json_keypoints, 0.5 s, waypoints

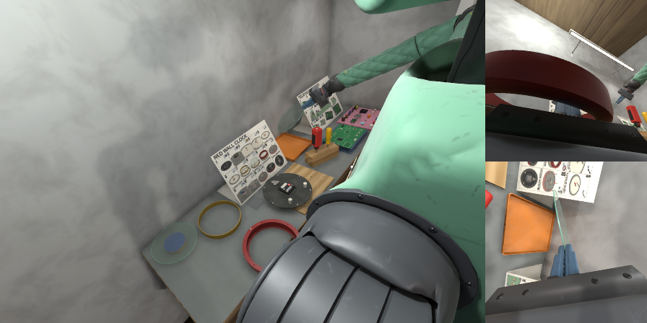R 690 -738 310, 73 29 -62, 50 41 77, 1. L 384 -90 42, 46 -13 88, -27 -96 0, 0. Base. Camera 68 314 888, 61 -52 -60, -72 -67 -16
{"right": {"points": [602.7, -772.3, 385.0, 684.6, -742.4, 301.9, 695.2, -733.7, 318.3]}, "left": {"points": [328.8, -74.8, -63.2, 381.6, -100.0, 42.0, 386.9, -80.7, 42.1]}, "base": [0.0, 0.0, 0.000]}

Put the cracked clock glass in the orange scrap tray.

{"right": {"points": [682.1, -813.9, 221.5, 751.6, -764.4, 136.5, 762.3, -757.1, 151.9]}, "left": {"points": [329.1, -74.8, -63.4, 381.8, -100.0, 41.9, 387.1, -80.8, 41.9]}, "base": [0.0, 0.0, -0.001]}
